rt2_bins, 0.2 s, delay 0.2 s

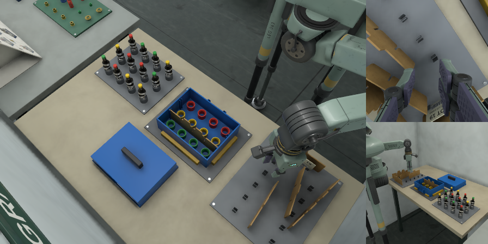R 616 108 121, 0 0 -100, -71 -70 0, 31. Base. Camera 973 79 890, -38 -29 -88, -57 82 -2

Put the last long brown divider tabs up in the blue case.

0 127 160 125 129 128 157 189 128 128 128
